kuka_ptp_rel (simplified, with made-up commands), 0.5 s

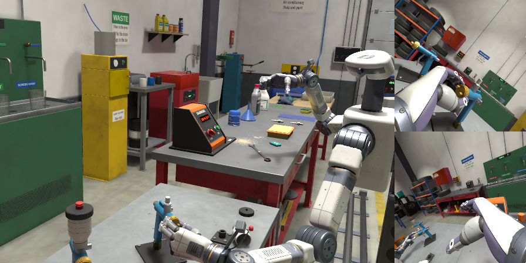R joints 66 50 -24 126 85 -58 74, 452 -77 470, -1 90 -43, 94 16 31, 96, tips 15 -12 123, 21 106 124, 4 106 125, -13 107 122, -28 104 102. L joints 5 33 64 66 108 -62 -13, 439 698 152, 85 -53 -1, -50 -80 -34, 28, tips 16 -25 124, 24 -68 125, 7 -68 125, -10 -41 57, -22 -41 52. Torso joints 609. Base. Camera -90 1501 654, 49 -84 -24, -86 -51 5

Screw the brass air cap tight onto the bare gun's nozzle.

R: PTP_REL {A1 -0.13, A2 0.05, A3 0.06, A4 -0.13, A5 0.14, A6 0.07, A7 -0.21}
L: PTP_REL {A1 3.76, A2 0.73, A3 1.58, A4 -5.73, A5 3.04, A6 -5.58, A7 -13.27}
L: GRIP(38.4)
L: SET_thumb({thumb_x -1.3, thumb_y 26.6, thumb_z 6.1})
L: SET_index({index_x 1.6, index_y -18.4, index_z 3.4})
L: SET_middle({middle_x 0.3, middle_y -18.2, middle_z 4.6})
L: SET_ring({ring_x 0.8, ring_y 1.3, ring_z 1.2})
L: SET_little({little_x -0.3, little_y 0.2, little_z 1.2})
